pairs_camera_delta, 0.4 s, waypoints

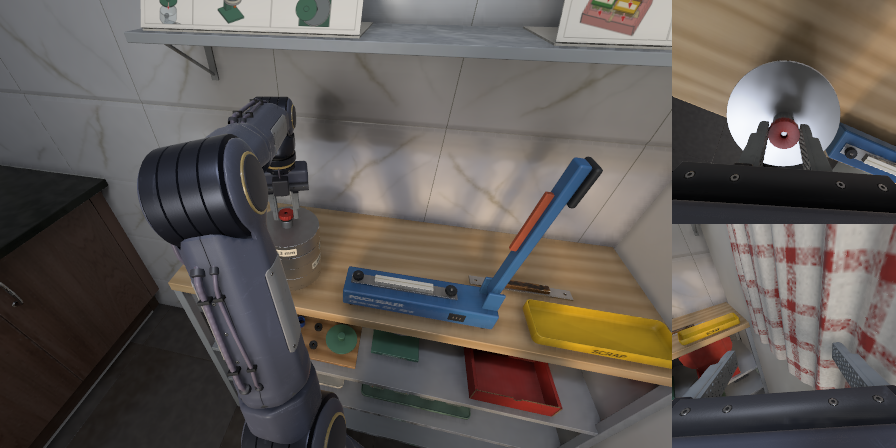R 474 446 32, 70 -21 68, 68 48 -55, 110. L -115 -25 692, 0 77 64, 99 -8 9, 34. Base. Head 52 40. Camera 1467, 0 -77 -64

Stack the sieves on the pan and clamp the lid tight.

R: position x=+0 y=+0 z=+0 | L: position x=+0 y=+0 z=+1 rotation rx=+0.0 ry=+0.2 rz=+0.2 grip=+12 | base forward=+0 left=+0 turn_left=+0.0 | head pan=-0.1 tilt=+0.0
